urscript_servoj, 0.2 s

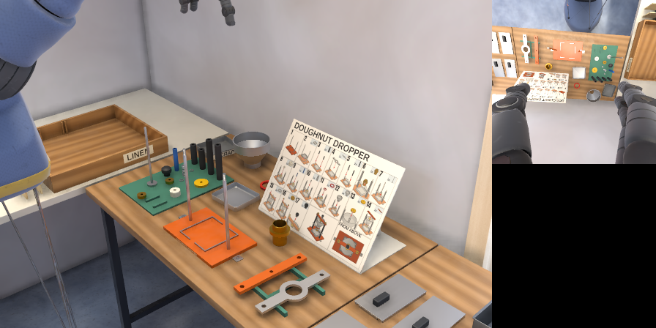R joints 137 27 -117 112 -72 37 81, 664 -91 635, 0 0 -100, 0 100 0, 152, tips 0 -92 177, 15 90 178, -15 90 178. Torso joints 887. Base. Camera -227 -1380 1036, 54 70 -48, 78 -63 -3
servoj([2.3989, 0.4732, -2.0415, 1.9547, -1.2486, 0.6494, 1.4127])
rq_move(0)
set_thumb([0.000, -0.092, 0.177])
set_index([0.015, 0.090, 0.178])
set_middle([-0.015, 0.090, 0.178])
set_torso([0.887])
set_base([0.000, 0.000, 0.0000])

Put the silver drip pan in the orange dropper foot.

servoj([2.3961, 0.4726, -2.0440, 1.9500, -1.2477, 0.6486, 1.4087])
set_base([-0.033, 0.000, 0.0489])
